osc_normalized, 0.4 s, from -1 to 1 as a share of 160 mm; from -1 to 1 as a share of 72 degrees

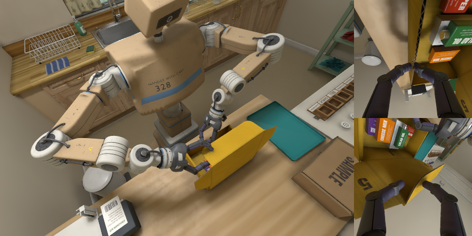R 472 -109 1083, 29 81 -50, -42 58 70, 36, tips 0 -25 146, 0 27 147. L 357 -24 921, 16 -52 -84, 99 7 15, 0, tips 0 6 145, 0 -8 145. Base. Camera 629 -269 1609, -55 25 -80, 55 83 -12

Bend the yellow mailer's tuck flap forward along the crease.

[-0.059, -0.219, 0.163, 0.030, 0.071, -0.042, 0.53, 0.000, 0.000, 0.000, 0.000, -0.006, 0.000, 0.000, -0.002, 0.041, 0.000, 0.000, 0.000, 0.78, 0.000, 0.142, 0.035, 0.000, -0.170, 0.047, 0.000, 0.000, 0.000]
